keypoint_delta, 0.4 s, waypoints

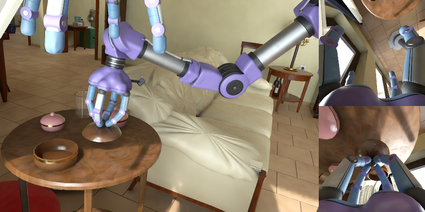R -146 355 756, -14 99 -9, -21 -12 -97, 18, tips 0 -17 178, 19 1 178, 0 21 179, -19 0 178. L -103 46 415, 0 100 0, 16 0 99, 195, tips 0 110 179, 110 0 179, 0 -110 179, -110 0 179. Camera 452, 4 35 93, 99 -11 0

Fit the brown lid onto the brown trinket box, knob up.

R422478423497498484503502513t500520488i473500483m500470481r528500481
